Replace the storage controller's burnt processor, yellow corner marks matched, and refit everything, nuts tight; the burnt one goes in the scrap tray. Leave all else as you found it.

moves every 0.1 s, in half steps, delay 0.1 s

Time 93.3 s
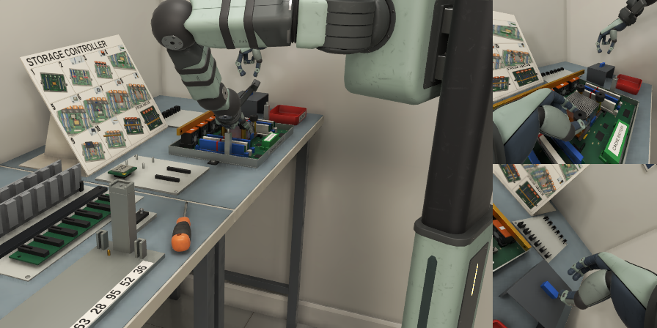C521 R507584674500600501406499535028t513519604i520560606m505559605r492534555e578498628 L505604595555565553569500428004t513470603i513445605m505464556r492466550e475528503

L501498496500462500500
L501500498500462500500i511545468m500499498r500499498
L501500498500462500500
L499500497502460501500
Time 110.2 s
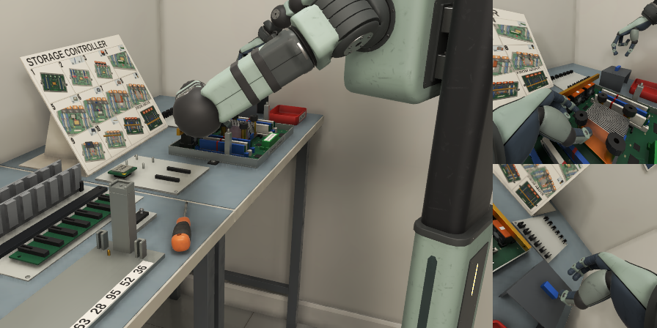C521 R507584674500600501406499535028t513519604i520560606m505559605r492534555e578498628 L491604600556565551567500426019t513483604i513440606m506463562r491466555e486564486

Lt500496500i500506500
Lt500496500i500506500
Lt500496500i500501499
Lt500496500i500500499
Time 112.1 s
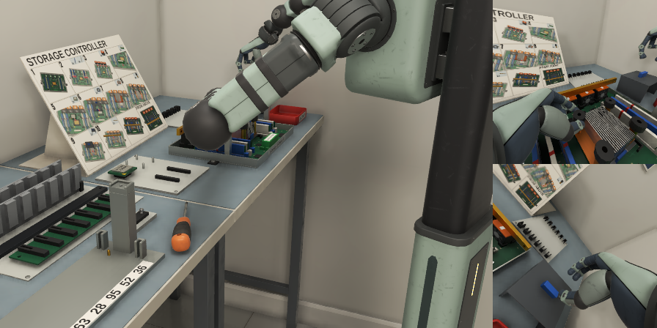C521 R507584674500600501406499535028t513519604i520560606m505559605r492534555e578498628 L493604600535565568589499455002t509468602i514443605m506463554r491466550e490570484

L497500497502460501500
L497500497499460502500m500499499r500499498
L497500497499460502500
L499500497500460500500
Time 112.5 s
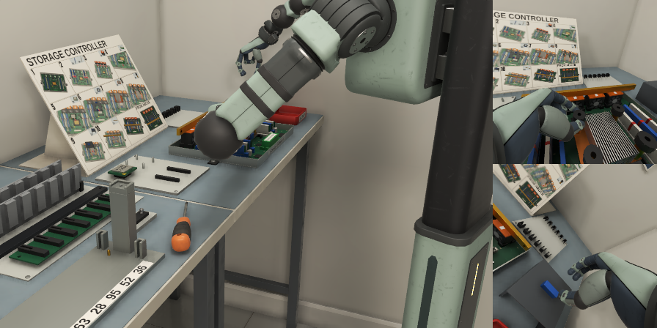C521 R507584674500600501406499535028t513519604i520560606m505559605r492534555e578498628 L493604600515565575598500481002t509468602i514443605m506463553r491464548e495576487

L499500497500460500500
L500500496499466502500e491476586
L500500496499480502500
hold
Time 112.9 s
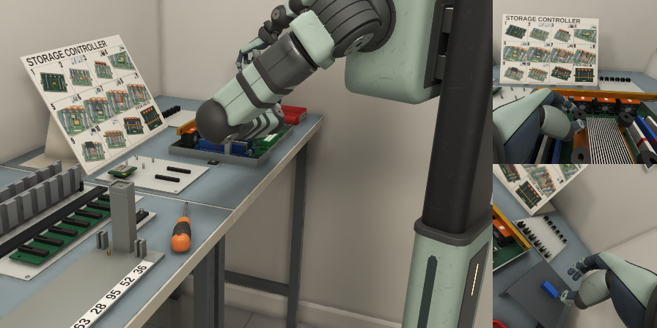C521 R507584674500600501406499535028t513519604i520560606m505559605r492534555e578498628 L493604600495565576600500506003t512469603i513443605m506462553r491464547e494573502

hold
hold
hold
Lt509462474i510545469e483480500
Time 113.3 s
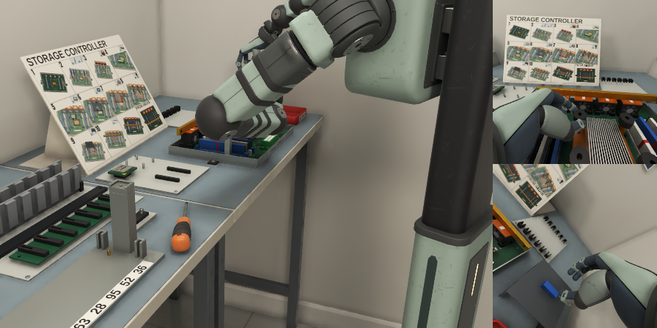C521 R507584674500600501406499535028t513519604i520560606m505559605r492534555e578498628 L493604600494565576600500508004t512469603i513443605m506462553r491464547e494572505

Le469460503
L497498497e470460501
Le475464499
Le480470497
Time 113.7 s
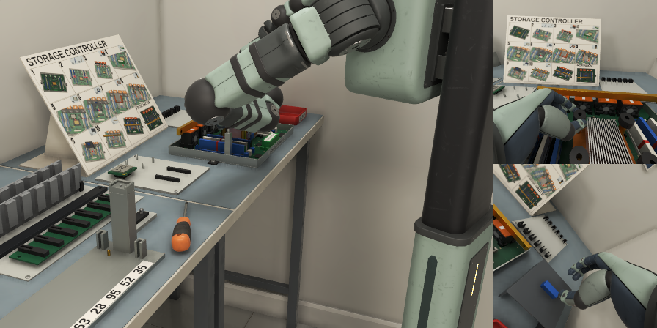C521 R507584674500600501406499535028t513519604i520560606m505559605r492534555e578498628 L493604600494565576600500508004t513469603i513443605m506462553r491464547e488565506

Le482474497
Le486478497
L499498497e488480498
Le489482500
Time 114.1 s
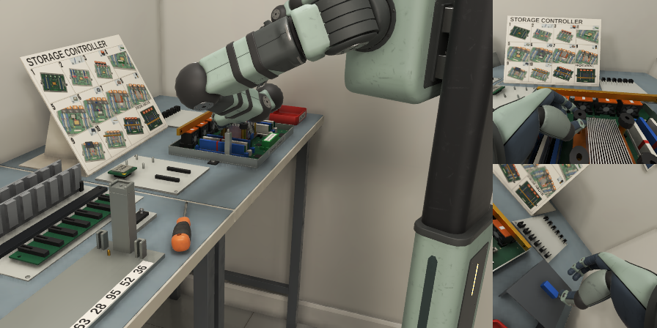C521 R507584674500600501406499535028t513519604i520560606m505559605r492534555e578498628 L493604600494565576600500508004t513469603i513443605m506462553r491464547e484558507

hold
Le495486502
hold
Le496486509
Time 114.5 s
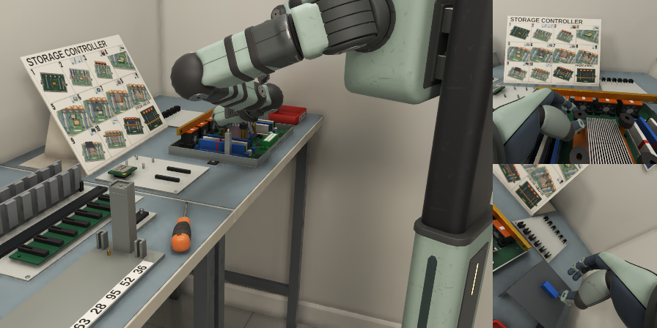C521 R507584674500600501406499535028t513519604i520560606m505559605r492534555e578498628 L493604600493565576600500508004t513469603i513443605m506462553r491464547e482553508

hold
hold
hold
Lt507470483i508537480
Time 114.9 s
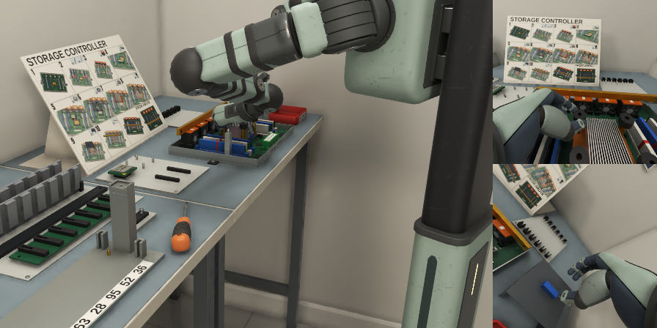C521 R507584674500600501406499535028t513519604i520560606m505559605r492534555e578498628 L492604600494565576600500508004t513469603i513443605m506462553r491464547e482551509

Lt502489496i502514496
Lt500501500i500499500
hold
Li500498500
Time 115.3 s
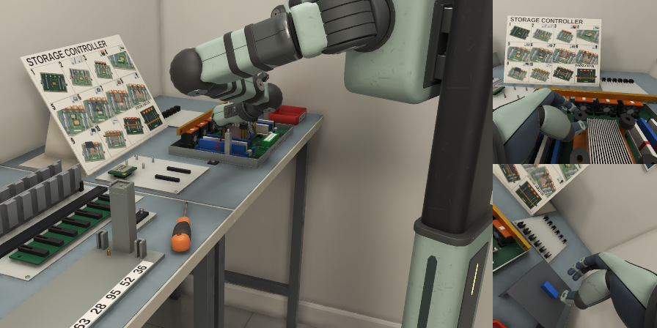C521 R507584674500600501406499535028t513519604i520560606m505559605r492534555e578498628 L492604600494565576600500508007t512472604i513443605m506462553r491464547e482551509

Lt500499499i500499500
Lt500501499i500497500
Lt500508500i500492500m500501503r500501502
Lt501513500m500500505r500502505
Lt501511501i500495500m500500505r500502507
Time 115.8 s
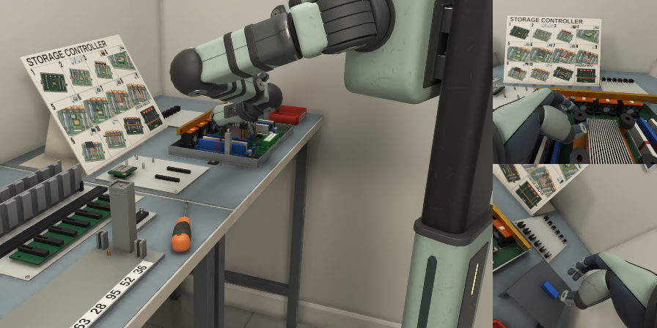C521 R507584674500600501406499535028t513519604i520560606m505559605r492534555e578498628 L492604600494565576600500508014t512476603i513437605m506463554r491465548e482551509

L501498496500502500500t500506501i500499500m500500505
L499488497500506500500i500502500m500500504r500500504
L495476496502514501500m500501504
L493466495502526501500i500503500
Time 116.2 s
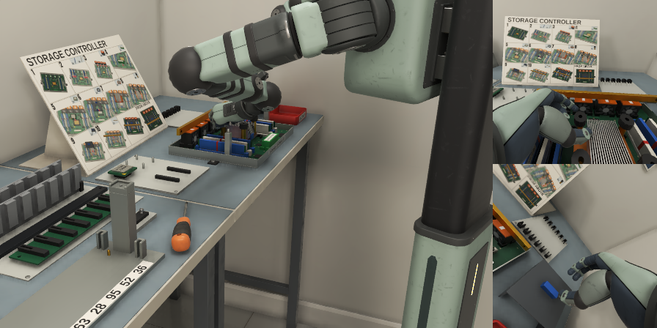C521 R507584674500600501406499535028t513519604i520560606m505559605r492534555e578498628 L492602600496565576600500505023t513485604i513435605m506463560r491466554e481551508

L491460495500536500500e474444460
L491464495500542500500e478446456
L494474493500542500500e484456458
L495484496500532500500e490468471
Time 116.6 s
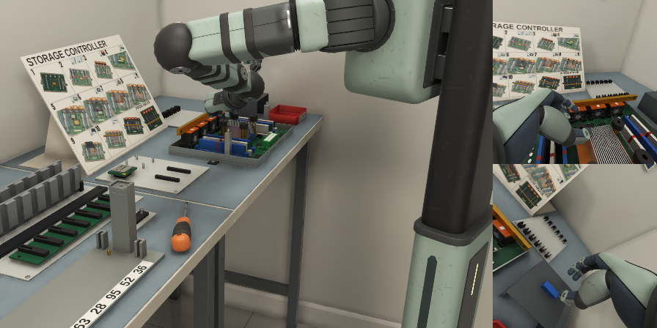C521 R507584674500600501406499535028t513519604i520560606m505559605r492534555e578498628 L491595599517565574598500478021t513484604i513437605m506464562r491466555e476539501

L497490497500522500500e494480481
hold
hold
hold
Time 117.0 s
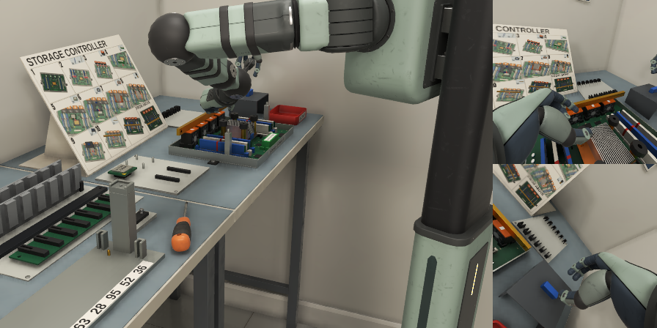C521 R507584674500600501406499535028t513519604i520560606m505559605r492534555e578498628 L490593599527565571594500465021t513484604i513437605m506464562r491466555e474534496

Li500499501m499500501
Lt500506501i501492502m499499510r500501505
Lt500515501i502484501m498492527r500500521
Lt500522500i503481500m498468540r498478543
Lt500521498i504481497m499449533r498454543
Lm500460518r498445526
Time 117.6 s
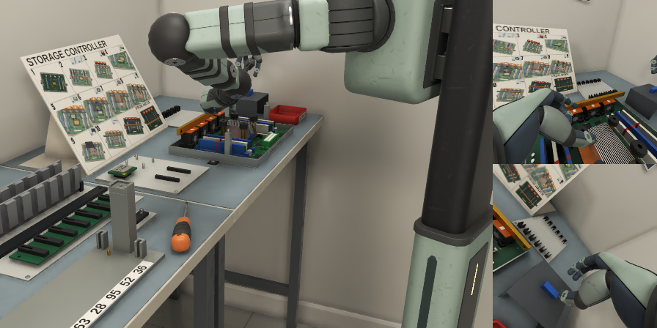C521 R507584674500600501406499535028t513519604i520560606m505559605r492534555e578498628 L490593599527565571594500465044t512497606i514423607m504457588r491466576e474534496

Lm501475502r500466508
Lm500489499r500483498
Lr500492498
L501498498500506500500t500497501i501502500m500505500r500500499
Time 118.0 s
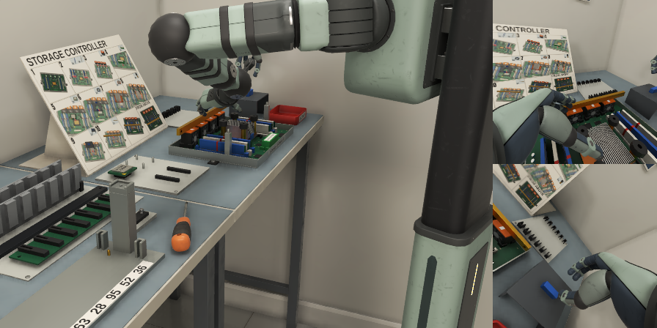C521 R507584674500600501406499535028t513519604i520560606m505559605r492534555e578498628 L490593599527565571594500465081t512510603i517414605m504415605r489416604e474534496

L500498500500516500500t500494501i500505500m500511500r500506500
L497498501499532502500t500491501i500508500m500512500r500511500
L497498501497548503500t500489500i500506499m500511500r500511500
L497496503492558505500t500489500m500510500r500511500
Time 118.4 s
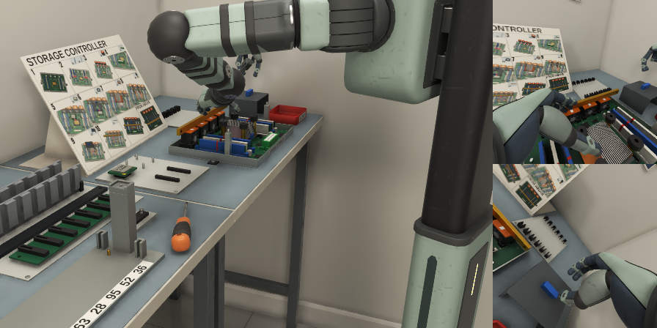C521 R507584674500600501406499535028t513519604i520560606m505559605r492534555e578498628 L490593599536565567588500453071t513505605i517420607m504421605r489419602e474533494

L497496503487564512500t500489500i500504499m500511500r500511500
L500496506484564520500t500489500i500507499m500511500r500511500
L505496508482562525500t500488500i500510500m500505500r500510500e503466548
L507496509484558530500t500490500i500511500m500505500r500505500
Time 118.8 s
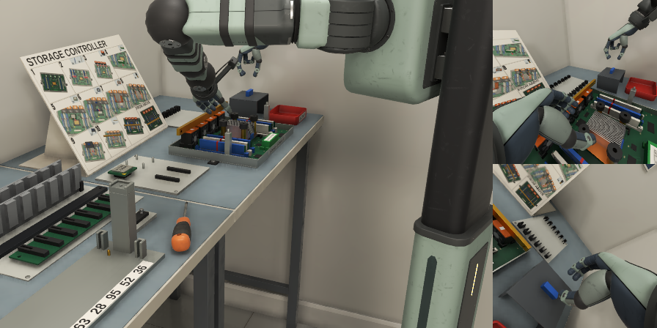C521 R507584674500600501406499535028t513519604i520560606m505559605r492534555e578498628 L490593599554574539559500419049t513492605i517427605m504434605r489432602e474525497

L508496507487556536500t500496500i500503500m500502500r500504500
L509498505489554541500t502481495i500511498m500509498
L509498505492554544500t501500500i500502500m500501500
L509500504497552544500t500494499i500505500m500502500
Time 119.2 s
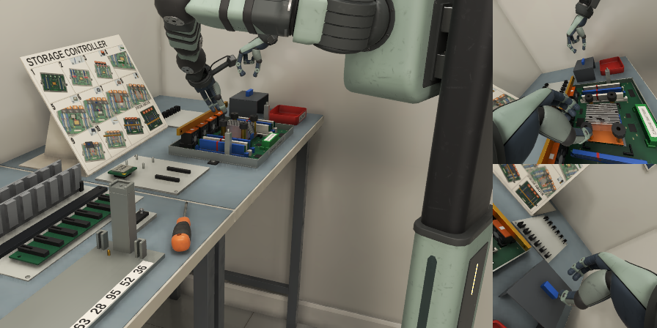C521 R507584674500600501406499535028t513519604i520560606m505559605r492534555e578498628 L490593600542590508519500402031t513481604i517437605m504439605r489438602e476516509

L510500502501552543500t499507502i500499501m500497501
L510512502504550540500
L509528499508546537500
L507536498507532526500
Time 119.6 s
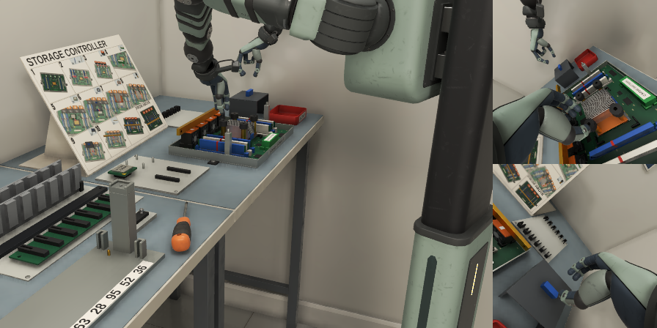C521 R507584674500600501406499535028t513519604i520560606m505559605r492534555e578498628 L491595601512599497480500402027t513480604i517440605m504440605r489439602e481509519

L503536499505514510500
L501528498501504503500
L501514496
hold
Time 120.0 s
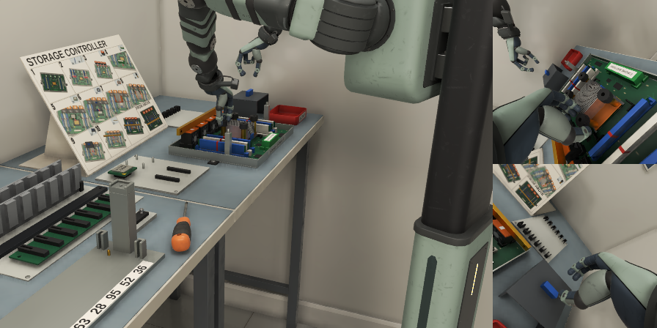C521 R507584674500600501406499535028t513519604i520560606m505559605r492534555e578498628 L491602601500600499465499406029t512482605i517440605m504439605r489439602e482512522

hold
hold
hold
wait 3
L487496501498500493500
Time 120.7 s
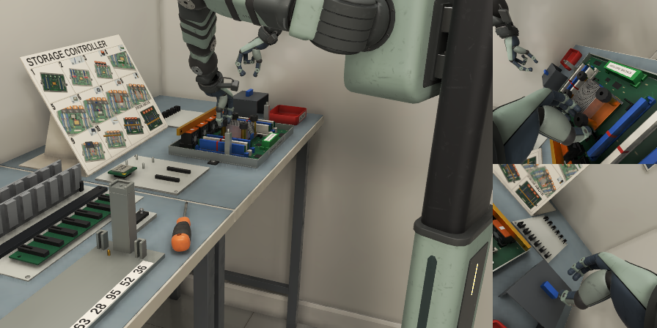C521 R507584674500600501406499535028t513519604i520560606m505559605r492534555e578498628 L491603601500600499465499406029t512482605i517440605m504439605r489439602e482512522

L476494508496500488500
L482496519497500490500
L504498525
L542498503e502504505
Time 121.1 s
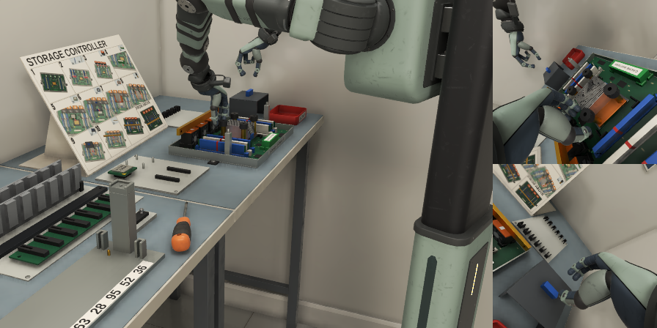C521 R507584674500600501406499535028t513519604i520560606m505559605r492534555e578498628 L488602603506600497465500406029t512482605i517440605m504439605r489439602e483514524

L571496469
L554496441
L510496438t507495500
L452498474t502498500
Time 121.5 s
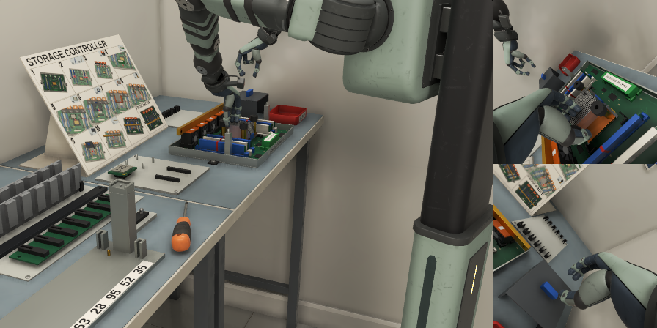C521 R507584674500600501406499535028t513519604i520560606m505559605r492534555e578498628 L497602599506600497465500406031t511484605i517440605m504439605r489439602e481512521

L418500519
L439502548r500508499
L490502554m499506499r500503499
L550500521m500502500r500500499
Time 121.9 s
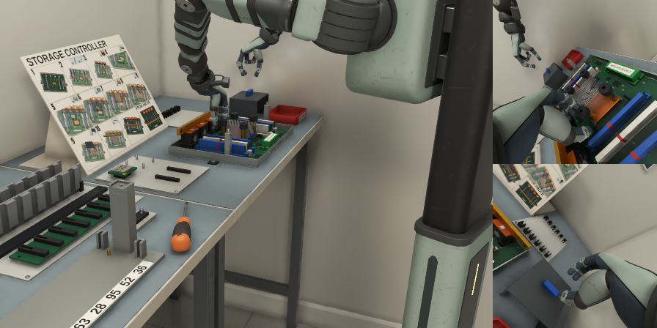C521 R508584674500600501406499535028t513519604i520560606m505559605r492534555e578498628 L487602601507600497465500406031t513482605i518437606m504438605r489439602e482514522

L577496476r500499500e496488488
L558494443t503499500e482490461
L510494438t505496500
L450498475t501499500
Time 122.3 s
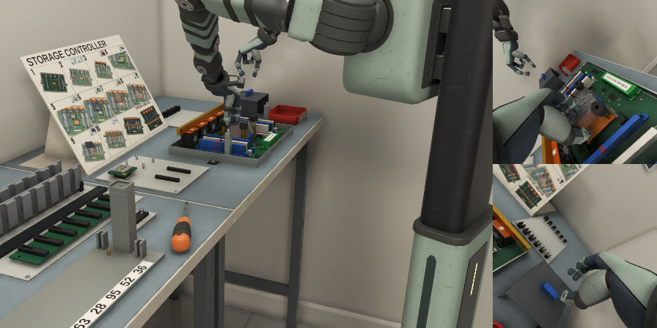C521 R507584674500600501406499535028t513519604i520560606m505559605r492534555e578498628 L497602599506600497465500406031t512483605i517439605m504440605r489439602e481512520

L416502520m500499500
L439504550r499508499
L490504556m499506499
L550498521r500501500
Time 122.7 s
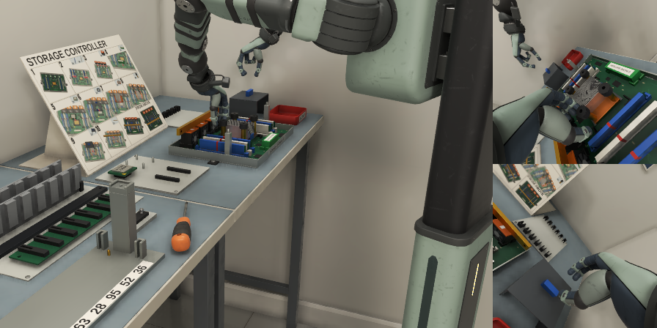C521 R508584674500600501406499535028t513519604i520560606m505559605r492534555e578498628 L487602601507600497465499406032t513482605i518437606m504438606r489438602e481514522

L577494476m500501500
L556494442
L510494438t505495500
L450498475t501498500
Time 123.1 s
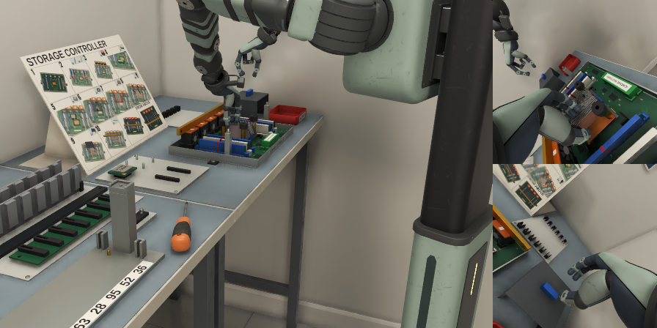C521 R507584674500600501406499535028t513519604i520560606m505559605r492534555e578498628 L497602599506600497465500406031t511483605i517439605m504440606r489439602e481511521

L416502520e500526511
L439504548r500508499
L490504554r500503499
L552498521r500501500
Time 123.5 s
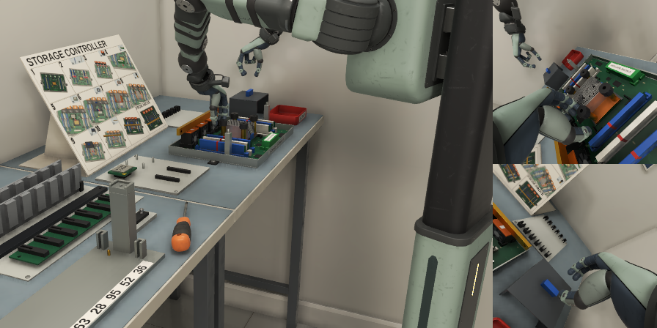C521 R508584674500600501406499535028t513519604i520560606m505559605r492534555e578498628 L487602601507600497465500406031t513482605i518437606m504438606r490439602e481514521

L577496476r500499500
L556494442t504499500
L510496438
L450500475
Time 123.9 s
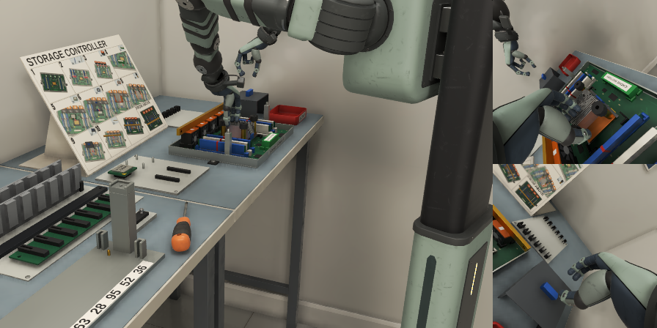C521 R507584674500600501406499535028t513519604i520560606m505559605r492534555e578498628 L497602599506600497465500406031t511483605i517439605m504439606r490439602e481511521

L416502520
L439504550r499508499
L490502556
L550498521r500501500e509508521
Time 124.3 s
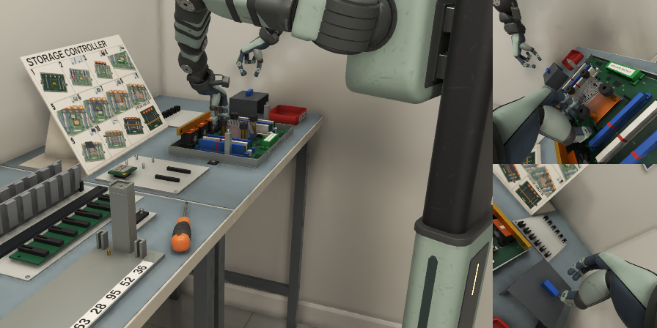C521 R507584674500600501406499535028t513519604i520560606m505559605r492534555e578498628 L487602601507600497465500406032t513482605i518438606m504438606r490438602e482514522

L578496474
L557494440
L510494438
L450498475
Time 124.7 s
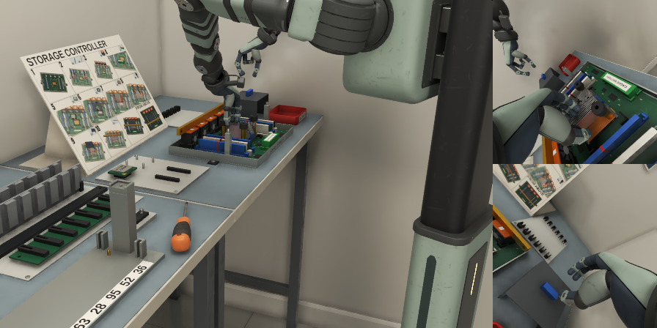C521 R507584674500600501406499535028t513519604i520560606m505559605r492534555e578498628 L497602599506600497465500406031t512483605i517439605m504439606r490439602e481512520

L414502519
L433504537r499508499
L477504534m499506498r500503499
L520500514504500508500
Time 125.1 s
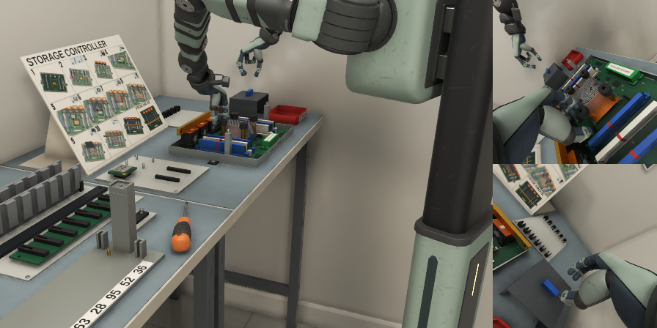C521 R508584674500600501406499535028t513519604i520560606m505559605r492534555e578498628 L487601600507600497465500406032t513482605i518437606m504438606r490439602e481514521

L537498492505500515500r500499500
L528496487505498510500
L513498494m500499501
hold
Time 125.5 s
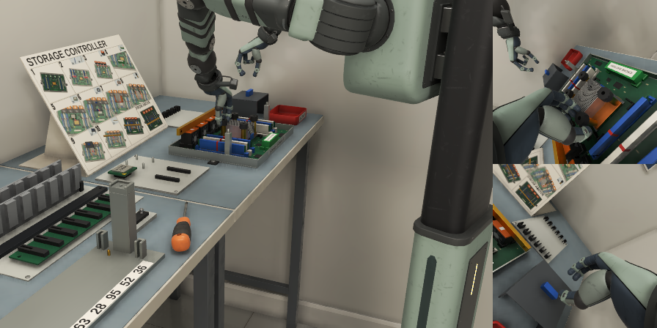C521 R507584674500600501406499535028t513519604i520560606m505559605r492534555e578498628 L491602601500600500465500406030t513482605i517439605m504440605r490439602e482511522

hold
hold
hold
hold
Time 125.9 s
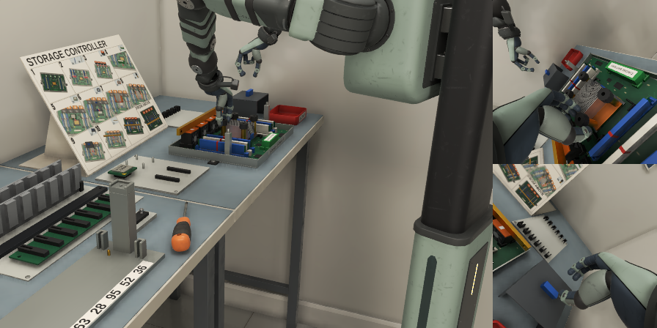C521 R507584674500600501406500535028t513519604i520560606m505559605r492534555e578498628 L491602601500600500465500406030t513482605i517439605m503439606r490439602e482512522

hold
L501498496
hold
hold
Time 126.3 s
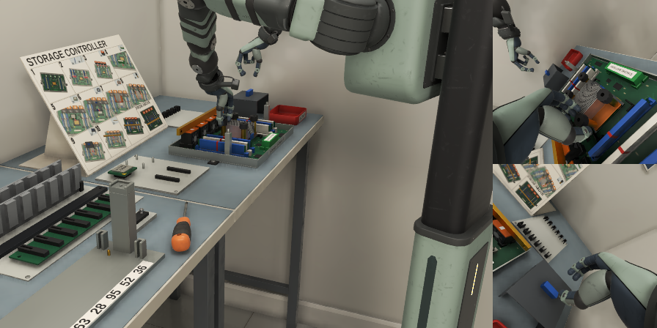C521 R507584674500600501406499535028t513519604i520560606m505559605r492534555e578498628 L491602601500600500465500406030t513482605i517439605m503439606r490439602e482512521

hold
L525496490498500493500
L546496479496500488500
L532496467497500490500
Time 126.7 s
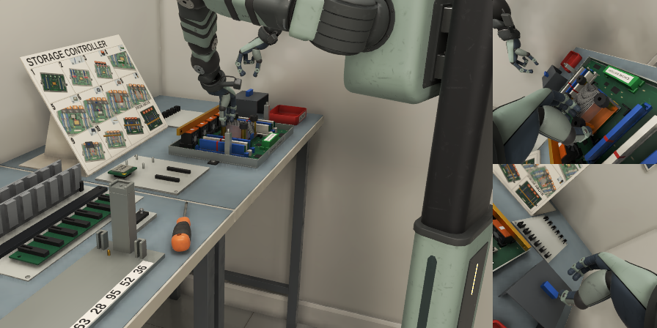C521 R507584674500600501406499535028t513519604i520560606m505559605r492534555e578498628 L495602599504600499465500406030t513482605i517439605m503439606r490439602e482511521

L499496461e487502472
L453498489498502499500e493512489
L419502523r500504499
L441502549m500501499r499508499
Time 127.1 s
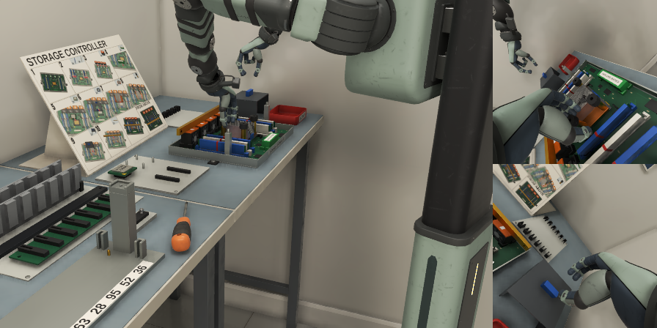C521 R508584674500600501406499535028t513519604i520560606m505559605r492534555e578498628 L492601596507600497464500407033t513482605i517439605m504434607r490434603e480511517

L492502555m499506498
L551500523m500502500r500501500
L577498476r500499500
L556496442
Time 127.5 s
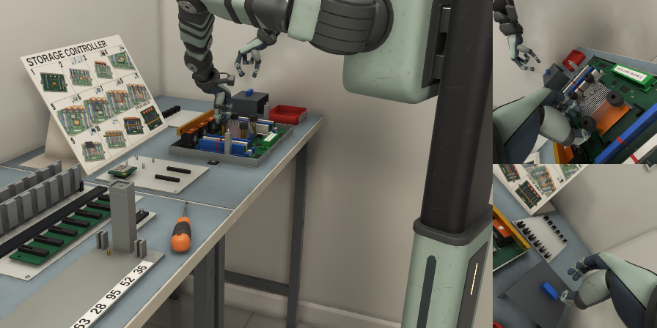C521 R506584674500600501406500535028t513519604i520560606m505559605r492534555e578498628 L492602604506600497465499406034t506486604i517439605m503440605r489440602e483514525

L511494436t506495500
L450498473t501498500
L416502520r500502500
L441504550r500508499
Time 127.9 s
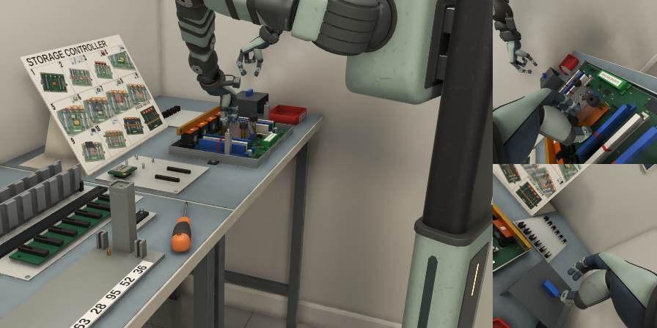C521 R508583674499600501406499535028t513519604i520560606m505559605r492534555e579498628 L493601596507600497463500407032t513482605i517439605m505435607r490434603e480511518

L490504556m499506498r500503500
L550500521m499501499e509508521
L577494476
L558494443m500499500
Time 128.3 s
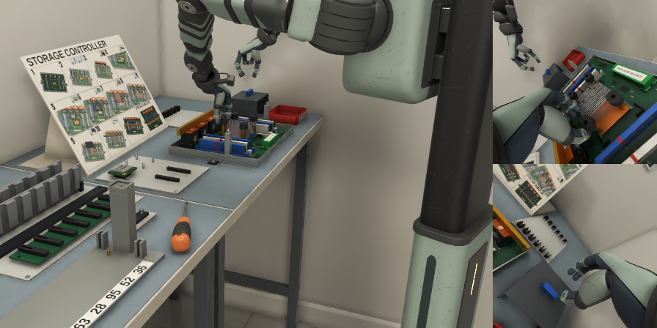C521 R506585674500600501406500535028t513519604i520560606m505559605r492534555e578498628 L492602604506600497465499406033t506485605i517439605m503440605r490439602e483514525

L513494437t507495500
L450498473t502499500
L415502517
L435504538r499508499
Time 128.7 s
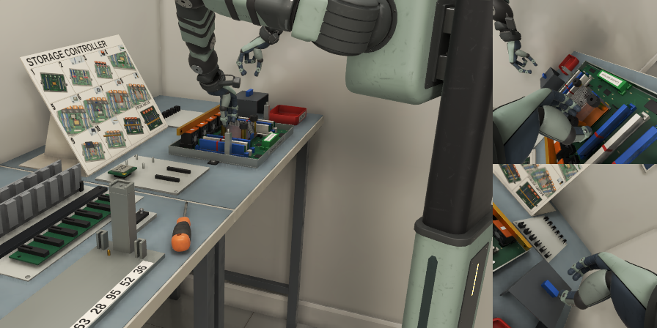C521 R508583674499600501406499535028t513519604i520560606m505559605r492534555e579498628 L493601596507600497463500407032t513482605i517439605m504434606r490434603e480511518

L477502534501496503500m499506499r500503499
L521502512504498508500r500501500
L537498492506500513500r500499500
L528496487505500510500
